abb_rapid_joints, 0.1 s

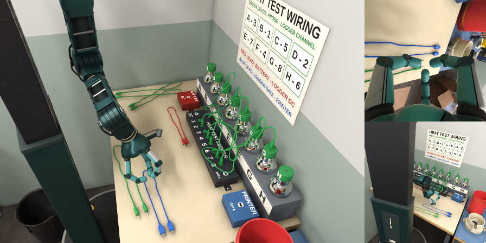R joints 93 -24 110 23 -87 15, 132 -240 94, 11 -61 -79, -48 -73 50, 20, tips 0 -18 137, 16 9 136, -16 9 137. Torso joints 837. Base. Camera -55 -745 797, 39 65 -65, 86 -51 1
MoveAbsJ [92.7,-24.2,109.9,22.9,-87.2,14.6], vmax, fine, tool0;
g_MoveTo 20.1;
Set_thumb [0.0,-18.3,136.6];
Set_index [16.1,9.3,136.1];
Set_middle [-15.6,9.0,136.8];
Set_torso [836.6];
Set_base [0.0,0.0,0.0];

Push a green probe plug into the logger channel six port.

MoveAbsJ [102.7,-23.7,105.5,28.6,-84.1,17.9], vmax, fine, tool0;
g_MoveTo 20.2;
Set_index [16.5,9.4,136.8];
Set_middle [-15.5,8.9,136.9];
